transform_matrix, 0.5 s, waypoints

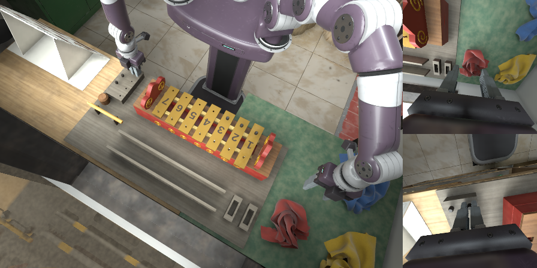R 321 -243 839, 0 0 -100, -2 100 0, 10. L 458 519 1007, 10 -1 -99, -1 100 -1, 50. Base. Camera 716 249 1675, -33 -14 -93, -50 87 5
right matrix: -1.000 -0.019 -0.004 0.321 -0.019 1.000 -0.001 -0.243 0.004 -0.001 -1.000 0.839; gripper: 0.010
left matrix: -0.995 -0.008 0.100 0.458 -0.009 1.000 -0.006 0.519 -0.100 -0.007 -0.995 1.007; gripper: 0.050
base: 0.000 0.000 0.000

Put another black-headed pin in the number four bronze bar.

right matrix: -1.000 -0.026 -0.004 0.321 -0.026 1.000 -0.002 -0.244 0.004 -0.002 -1.000 0.864; gripper: 0.000
left matrix: -0.995 -0.008 0.100 0.458 -0.009 1.000 -0.006 0.520 -0.100 -0.007 -0.995 1.006
